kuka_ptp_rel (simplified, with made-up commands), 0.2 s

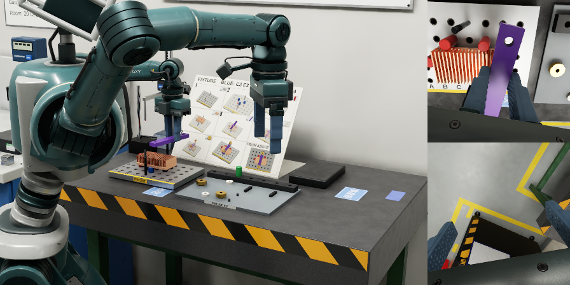R joints -20 135 31 102 -49 85 -150, 411 -304 322, 0 0 -100, 0 100 0, 110. L joints 119 98 -115 121 -91 94 63, 315 433 134, 0 0 -100, 63 -78 1, 23. Torso joints 362. Base. Camera 88 -1490 659, 17 95 -27, 98 -18 0

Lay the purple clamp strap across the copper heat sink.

R: PTP_REL {A1 -0.09, A2 0.01, A3 -0.01, A4 -0.04, A5 -0.02, A6 -0.05, A7 -0.04}
L: PTP_REL {A1 3.59, A2 7.07, A3 -0.44, A4 0.65, A5 -2.26, A6 4.45, A7 2.10}
L: GRIP(0.0)
